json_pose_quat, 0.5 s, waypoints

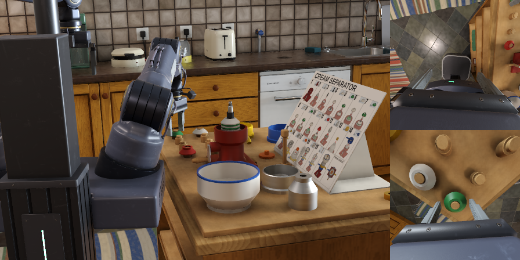R 683 -233 828, 0 -1 -100, -85 53 0, 69. L 374 51 1107, 0 0 -100, 0 -100 0, 110. Base. Camera -1197 -342 1328, 97 2 -26, 1 -100 -4
{"right": {"position": [0.683, -0.233, 0.828], "rotation": [0.001, 0.485, -0.875, 0.003], "gripper": 0.069}, "left": {"position": [0.374, 0.051, 1.107], "rotation": [0.000, -1.000, 0.000, 0.001], "gripper": 0.110}, "base": [0.000, 0.000, 0.000]}

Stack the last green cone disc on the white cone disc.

{"right": {"position": [0.683, -0.234, 0.819], "rotation": [0.001, 0.484, -0.875, 0.003], "gripper": 0.052}, "left": {"position": [0.374, 0.050, 1.107], "rotation": [0.000, -1.000, 0.000, 0.000]}}
